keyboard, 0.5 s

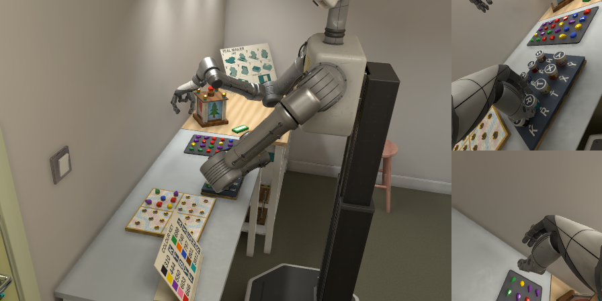R -158 738 1748, 0 100 0, -98 0 19, 39, tips 14 23 134, 25 78 135, 7 78 136, -11 44 71. L 52 927 1510, 0 100 0, 76 0 -65, 28, tips 15 -27 135, 26 -71 136, 6 -70 135, -11 -46 60. Base. Camera 990, 2 47 88, 100 -4 0

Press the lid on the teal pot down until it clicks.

L> a3 r16 w2 z12 thumb -1 3 0 index 0 -5 0 middle 0 -7 0 ring 0 2 10
